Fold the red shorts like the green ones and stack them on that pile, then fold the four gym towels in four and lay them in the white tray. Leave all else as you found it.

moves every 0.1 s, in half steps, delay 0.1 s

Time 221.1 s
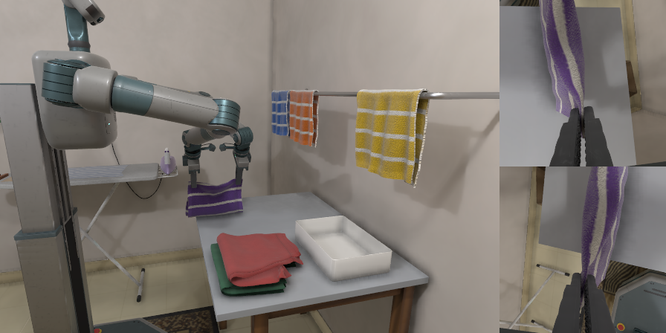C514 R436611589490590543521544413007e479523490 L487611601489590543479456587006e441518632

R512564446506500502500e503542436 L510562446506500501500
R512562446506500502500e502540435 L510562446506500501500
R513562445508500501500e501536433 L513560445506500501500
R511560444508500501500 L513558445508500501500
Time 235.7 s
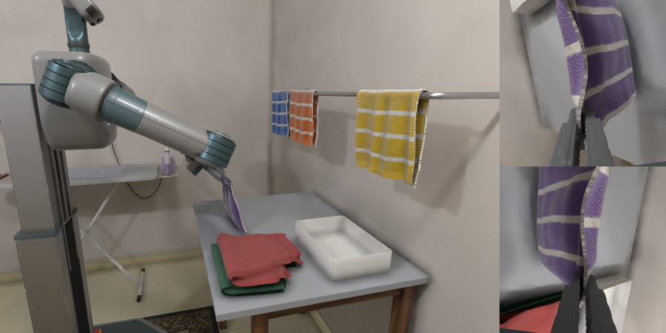C514 R481594554567572517570431517008e476543469 L471594595567572516430569483008e391553661

R547412492499500502500 L547412492499498502500
R543416490 L545414491e565450491
R541420490 L543418490
R540422489 L540422489
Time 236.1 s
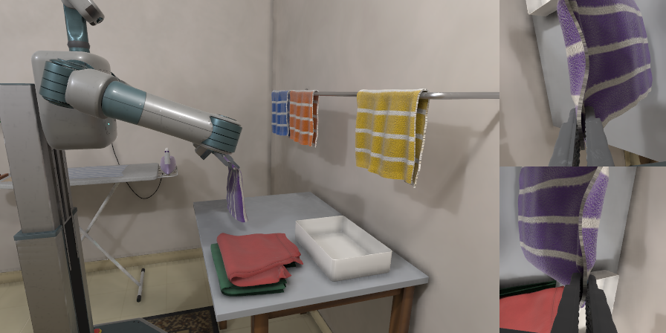C514 R489579554566574516571432518008e481532466 L479579594566573516429568482008e402545660

R536428487499500502500 L536428487499500502500
R532434487 L532434487
R527440488 L527440488
R522450490 L522450490
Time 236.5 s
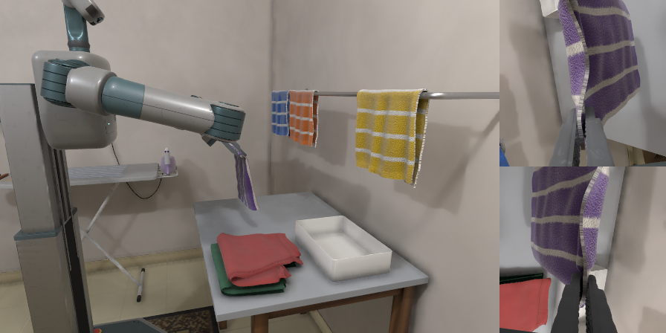C514 R496566552565574516572433518008e483523462 L486566593565574516428567482008e411538657

R515466491 L514466493
hold
hold
hold
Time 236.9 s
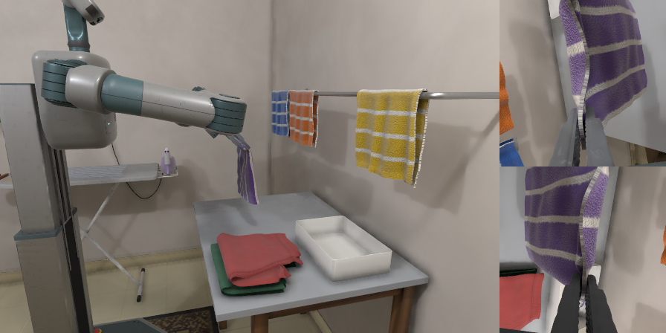C514 R499559551565574516572433518008e484518461 L489559591565574516428567482008e415535656

L499500497
hold
hold
B501498500
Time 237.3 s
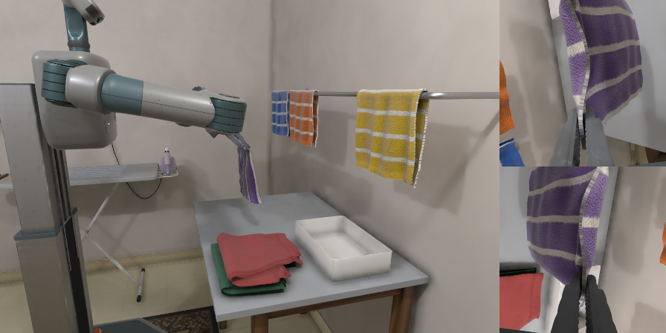C514 R499559551565574516572433518008e484518461 L489559591565574516428567482008e415535656

B503492500
B507482501
B512471501
R505502489501500503500 B516462501
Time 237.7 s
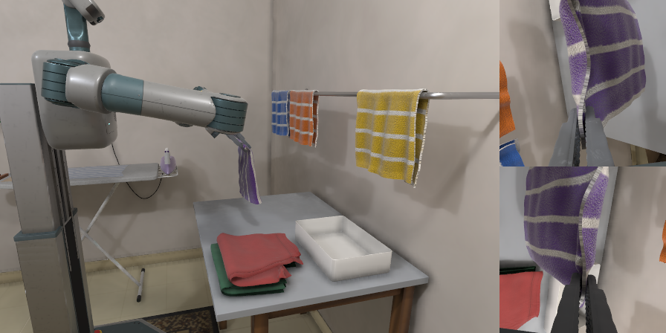C514 R500559549565574516572433518008e486518458 L491559589566574516428567482008e417535652

B519454501
R501502494 B522448501
B524443501
B525440501
